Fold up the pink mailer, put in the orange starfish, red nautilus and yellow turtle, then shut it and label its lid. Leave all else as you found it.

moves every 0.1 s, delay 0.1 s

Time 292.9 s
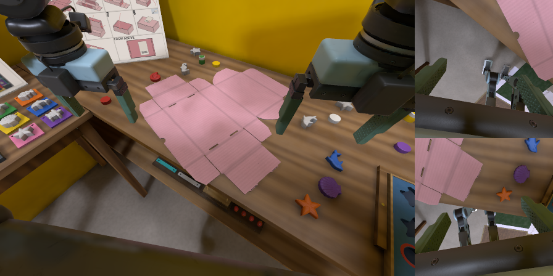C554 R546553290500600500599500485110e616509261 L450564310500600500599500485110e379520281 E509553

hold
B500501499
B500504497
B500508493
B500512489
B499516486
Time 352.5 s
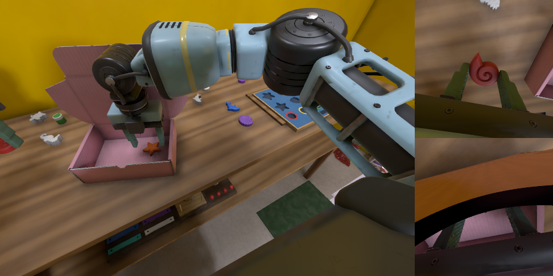C548 R461589324500600500600500510063e537525316 L390574309500600500599500512044e382524232 E476548

L503500502
R500500500
hold
R500498500 L504500500
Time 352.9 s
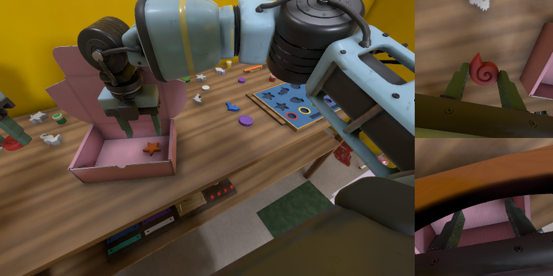C549 R461582324500600500599500510063e537521316 L393574311500600500600500510044e383524234 E476548

R500488500 L523500505e506496507
R504478501500501500500 L543501510e512494514
R523483502500503500500 L554501512e517495521
R544494503500504500500 L555502512e519496522
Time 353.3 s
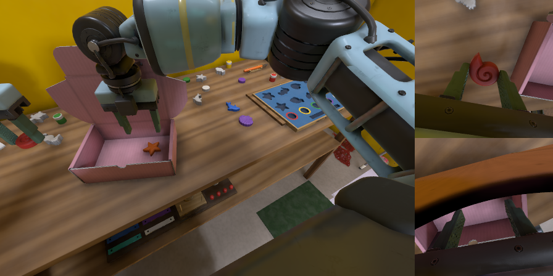C548 R461577324500600500600500510063e538518315 L402575313500600500600500510044e386523237 E476548

R554500504500505500500 L555502513
R555499504500505500500 L554503513
R554500504500505500500 L551510513
R554499504500505500514e553499500 L545519513
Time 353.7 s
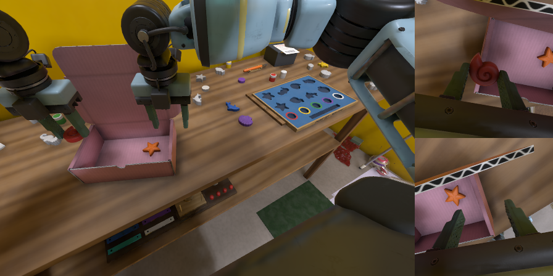C548 R482575326500600500600500503063e559516319 L425576318500600500600500510044e395522247 E476548

R555499504499505499500e552498496 L529535513
R555499504499505499500e552501493 L512546511
R553500507500505499500e552504490 L502545506
R552500511500505500500e548507488 L499535502
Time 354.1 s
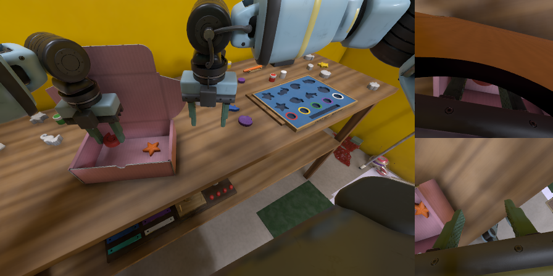C548 R505575328500600500600500495063e582516318 L438589323500600500600500510044e402529255 E476548

R550500518499505500500e543508487 L500522500
R547499527500505499500 L500511500500500500513
R543499534500505499500 L499505500
R540500537500506499500 L499499500
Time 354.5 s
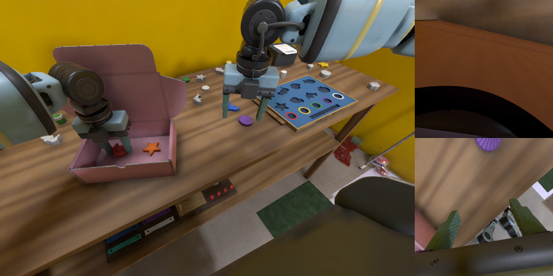C548 R527575336499600500599501488077e600519313 L439600324500600500600500510045e402534256 E476548

R538500539500506500500 L500486500
R538499539500505500500e511504495 L500472500e500483498
R538499539500505500500e507501496 L500460500e500475497
R538499539501505499500 L500454499
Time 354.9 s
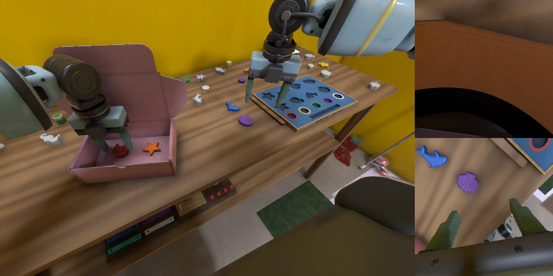C549 R543575352499600499598501480077e608523310 L438594324500600500600500510057e402531256 E476548

R538500539501505499500 L501460499
R538500539500505500500 L499470497
R538499539500505500500 L491483481
R538499539501505499500 L483490464
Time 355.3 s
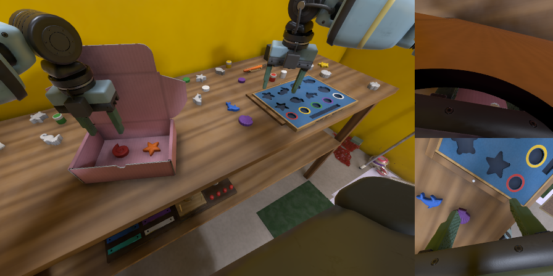C548 R560574369499600499596500472077e609524310 L438578323500600500600500510057e403523254 E476548

R537498538501505499500 L479494456e464492464
R534499536501505500500 L479494455
R522500523 L479495454
L479495454
